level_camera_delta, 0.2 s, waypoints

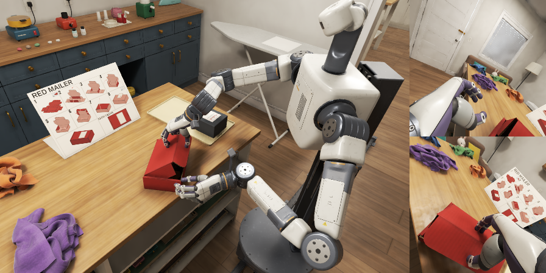R -70 722 826, 5 100 0, -99 5 12, 59, tips 14 10 125, 24 83 125, 6 85 125, -10 41 60, -21 41 54. L -41 737 637, -87 33 37, 43 14 89, 28, tips 15 -25 124, 24 -68 125, 6 -68 125, -10 -40 66, -21 -39 59. Base. Camera 1683, 3 63 77, 100 -5 0

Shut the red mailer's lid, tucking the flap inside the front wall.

R500501500500500500499t500499500i499500500m500499500r500500501l501500501 L500501500500500500501t501500500i500500500m500500500r500500499l500500500 B500500500
